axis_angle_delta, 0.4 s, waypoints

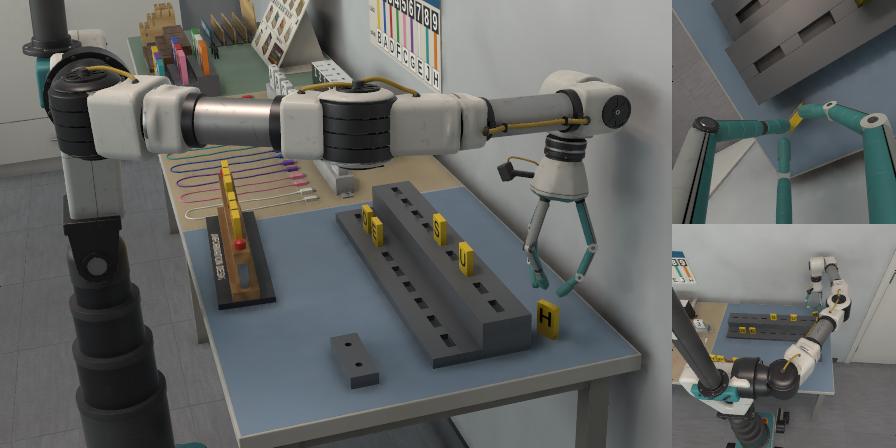R 667 -355 92, -18 -10 -98, 86 47 -20, 22, tips 0 2 192, 22 12 200, -22 13 200. Base. Camera 70 -1542 813, 21 89 -42, 97 -25 -6

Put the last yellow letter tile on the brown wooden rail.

position: 0.2 0.0 0.1; rotation: 0.05 -0.09 0.99 35.3; gripper: 4.6; thumb: 0.0 -3.1 0.8; index: 0.4 0.2 0.0; middle: -0.4 0.2 0.0
base: 0.0 0.0 0.0
